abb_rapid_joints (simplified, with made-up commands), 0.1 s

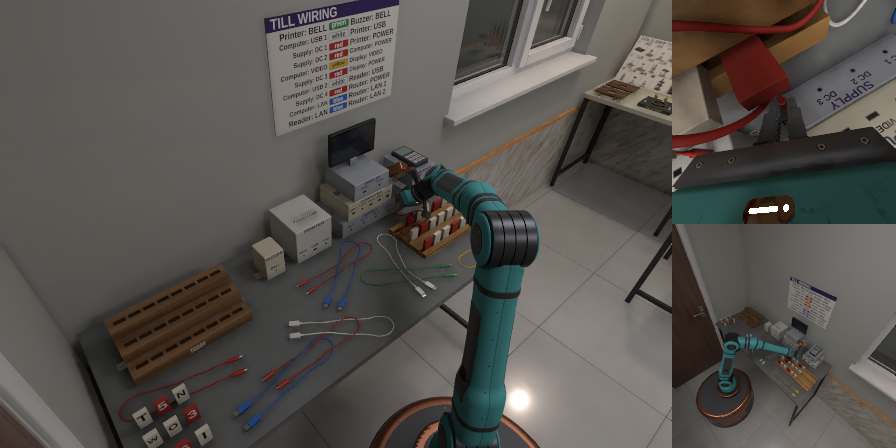R joints 21 12 104 45 55 -56, 798 -148 840, 45 45 -77, -28 89 36, 11. Camera -261 519 1807, 71 -29 -64, -38 -93 0
MoveAbsJ [21.3,11.9,103.8,45.1,55.3,-55.6], v10, fine, tool0;
g_MoveTo 11.0;

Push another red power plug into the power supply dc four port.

MoveAbsJ [21.0,12.1,104.1,45.3,54.9,-55.7], v20, fine, tool0;
g_MoveTo 8.8;
